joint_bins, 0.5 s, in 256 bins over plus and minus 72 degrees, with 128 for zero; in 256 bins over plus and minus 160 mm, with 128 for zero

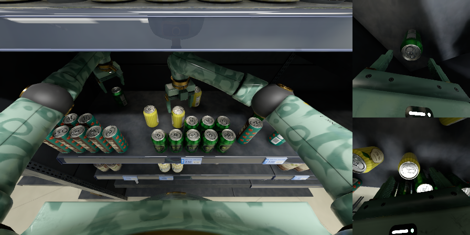R joints 77 8 -74 76 117 -125 -92, 476 -15 139, -1 -1 -100, 34 -94 1, 92. L joints 76 20 -48 36 79 -111 -92, 636 344 139, 15 14 -98, -71 71 0, 92. Torso joints 691. Base. Head 0 50. Camera 89 1 524, 64 0 -77, 0 -100 0

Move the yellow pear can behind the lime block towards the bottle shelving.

128 125 128 125 126 129 127 214 128 128 128 127 128 129 127 214 128 128 128 128 128 128
